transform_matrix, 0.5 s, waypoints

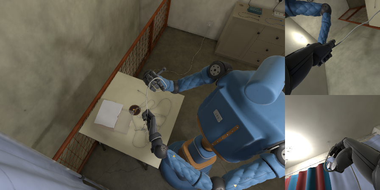R 428 -208 1708, -9 97 22, 52 -14 84, 24, tips 17 25 123, 25 64 124, 6 67 124, -14 61 121. L 537 -202 1480, 62 -79 0, 79 62 0, 0, tips 65 -96 79, 25 -54 80, 6 -55 84, -14 -52 81. Camera 690 181 2377, -21 -48 -85, -93 37 3
right matrix: -0.848 0.523 -0.087 0.428 -0.188 -0.144 0.972 -0.208 0.496 0.840 0.220 1.708; gripper: 0.024; thumb: 0.017 0.025 0.123; index: 0.025 0.064 0.124; middle: 0.006 0.067 0.124; ring: -0.014 0.061 0.121
left matrix: 0.000 0.787 0.617 0.537 0.000 0.617 -0.787 -0.202 -1.000 0.000 0.000 1.480; gripper: 0.000; thumb: 0.065 -0.096 0.079; index: 0.025 -0.054 0.080; middle: 0.006 -0.055 0.084; ring: -0.014 -0.052 0.081

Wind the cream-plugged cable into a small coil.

right matrix: -0.858 0.401 0.321 0.555 0.200 -0.315 0.928 -0.214 0.474 0.860 0.190 1.698; gripper: 0.023; index: 0.025 0.063 0.124; middle: 0.006 0.065 0.124; ring: -0.014 0.059 0.121
left matrix: -0.002 0.786 0.618 0.536 -0.001 0.618 -0.786 -0.203 -1.000 -0.002 0.000 1.481; thumb: 0.066 -0.095 0.079; index: 0.025 -0.054 0.081; ring: -0.013 -0.052 0.081
